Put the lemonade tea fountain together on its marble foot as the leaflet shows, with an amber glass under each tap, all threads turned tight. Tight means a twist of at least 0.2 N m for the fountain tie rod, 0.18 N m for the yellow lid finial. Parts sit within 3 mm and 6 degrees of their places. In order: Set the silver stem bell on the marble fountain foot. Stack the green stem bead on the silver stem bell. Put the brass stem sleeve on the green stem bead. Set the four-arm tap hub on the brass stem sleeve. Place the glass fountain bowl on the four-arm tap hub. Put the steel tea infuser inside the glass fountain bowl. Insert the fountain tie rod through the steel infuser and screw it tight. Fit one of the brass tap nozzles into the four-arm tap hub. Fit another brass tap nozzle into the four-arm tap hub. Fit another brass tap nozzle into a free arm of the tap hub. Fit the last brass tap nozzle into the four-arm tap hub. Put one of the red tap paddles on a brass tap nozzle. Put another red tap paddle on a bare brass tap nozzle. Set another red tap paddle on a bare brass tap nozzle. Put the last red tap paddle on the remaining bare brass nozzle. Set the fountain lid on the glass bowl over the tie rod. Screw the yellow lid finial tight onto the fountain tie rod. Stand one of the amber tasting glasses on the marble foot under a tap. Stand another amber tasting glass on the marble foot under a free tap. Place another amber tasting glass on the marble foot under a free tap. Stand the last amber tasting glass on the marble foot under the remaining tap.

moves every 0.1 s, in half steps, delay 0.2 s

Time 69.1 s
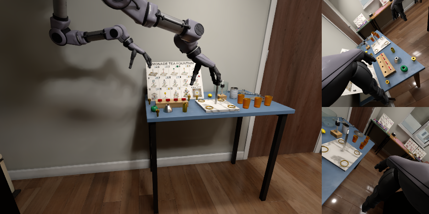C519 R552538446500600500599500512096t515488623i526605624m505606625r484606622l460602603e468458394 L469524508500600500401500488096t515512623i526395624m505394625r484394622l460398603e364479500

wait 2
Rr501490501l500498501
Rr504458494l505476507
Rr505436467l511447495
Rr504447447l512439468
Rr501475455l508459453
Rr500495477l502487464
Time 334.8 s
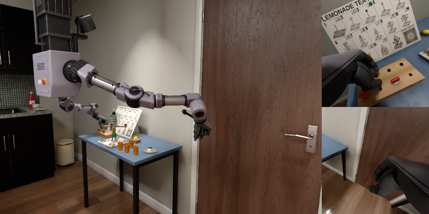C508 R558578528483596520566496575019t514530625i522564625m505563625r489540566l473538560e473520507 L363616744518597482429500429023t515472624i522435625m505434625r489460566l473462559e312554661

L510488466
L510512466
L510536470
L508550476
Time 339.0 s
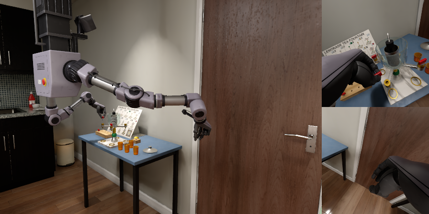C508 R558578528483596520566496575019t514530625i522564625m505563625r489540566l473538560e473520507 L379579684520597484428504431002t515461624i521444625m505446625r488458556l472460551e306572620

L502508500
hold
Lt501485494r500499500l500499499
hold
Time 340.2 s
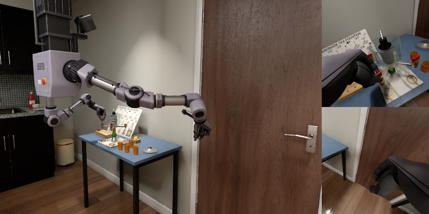C508 R558579528483596520566496575019t514530625i522564625m505563625r489540566l473538560e473520507 L379584681520597484426504433002t515462624i521444625m505446625r488457556l472460550e306573615

L500512500
L500512498
L500512500
L500512500
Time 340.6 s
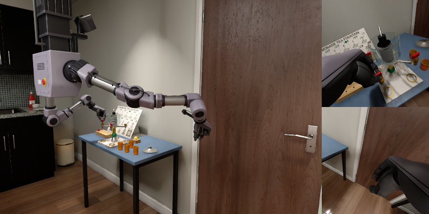C508 R558578528483596520566496575019t514530625i522564625m505563625r489540566l473538560e473520507 L379586681520596483425504434002t515462624i521444625m505446625r488457556l472460550e305573615

L500512500
hold
hold
hold
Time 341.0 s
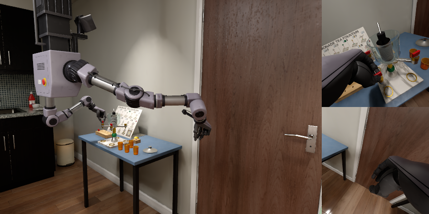C508 R558578528483596520566496575019t514530625i522564625m505563625r489540566l473538560e473520507 L379588681520596483425504434002t515462624i521444625m505446625r488457556l472460550e304573614

Lt500491497i500505498m500505497
Lt500499500i500501500m500501500
L500502500t500501500i500499500m500499500
hold
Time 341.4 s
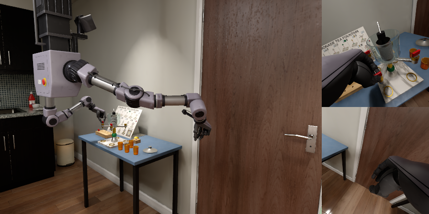C508 R558578528483596520566496575019t514530625i522564625m505563625r489540566l473538560e473520507 L379589681520596483425504434002t515462624i521444625m505446625r488457556l472460550e304573614

Lt500500499i500499500m500499500
Lt500501500i500499500m500499500
Lt500504500i500495500m500495500
L498500502t500507500i501494500m500492500r500502504l500502504
L488496514t500506500r500503506l501503505
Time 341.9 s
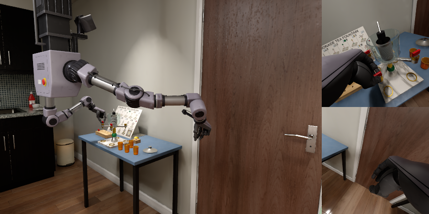C508 R558579528483596520566496575019t514530625i522564625m505563625r489540566l473538560e473520507 L379589681520597483425504434006t515464624i521442625m505444626r488457556l472460550e304573614

L478490528t500503500i500498500m500496500r500503507l501502506
L472490540502500500500r500501506l500501505
L472496550l500500504
L471510568502498504500
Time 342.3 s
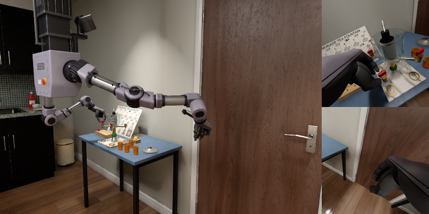C508 R558579528483596520566496575019t514530625i522564625m505563625r489540566l473538560e473520507 L376588685520597483425504434019t515470624i522436625m505436626r489460562l473462556e300572619

L469522586504498506500r500500501
L469530596506498506500r500500501l500500501
L469534598506496508500
L471534598506496508500
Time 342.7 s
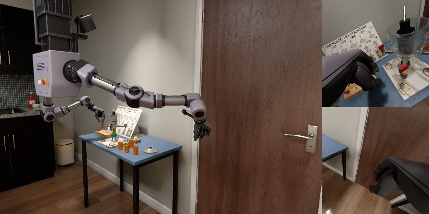C508 R558578528483596520566496575019t514530625i522564625m505563625r489540566l473538560e473520507 L370591700517597486425504434019t515470624i522437625m505436626r489460565l473462559e290566632

L471534598506498508500
L471534598506498508500
L471534598506496508500
L471534598508496508500
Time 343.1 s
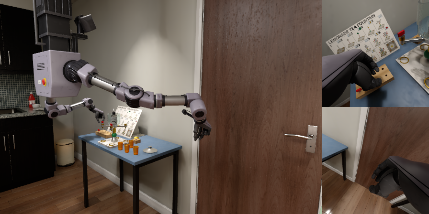C508 R558578528483596520566496575019t514530625i522564625m505563625r489540566l473538560e473520507 L363598721512599489426502433019t515470624i522437625m505436626r489460566l473462560e292561644

L471534598508498508500
L471534596506498508500
L475532590506498506500
L481526572506498506500
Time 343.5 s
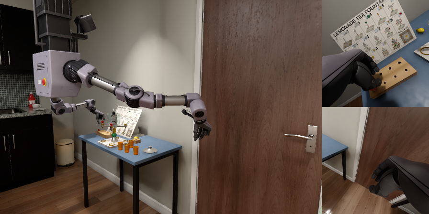C508 R558579528483596520566496575019t514530625i522564625m505563625r489540566l473538560e473520507 L356606744507600493428500431019t515470624i522437625m505436626r489460566l473462560e303555657

L488518546
L494510522
L498504508502500502500
hold
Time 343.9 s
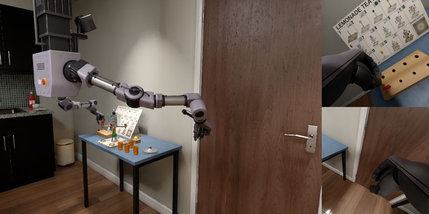C508 R558578528483596520566496575019t514530625i522564625m505563625r489540566l473538560e473520507 L353610755505600495428500430019t515470624i522437625m505436626r489460566l473462560e310550664

hold
hold
hold
hold
L492514490t500502500i500498500m500498500
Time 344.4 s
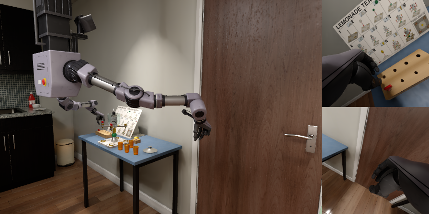C508 R558579528483596520566496575019t514530625i522564625m505563625r489540566l473538560e473520507 L353610756504600496428500430019t515470624i522437625m505436626r489460566l473462560e311550665

L482530482
L476548476
L480554482
L490552490
L496540496
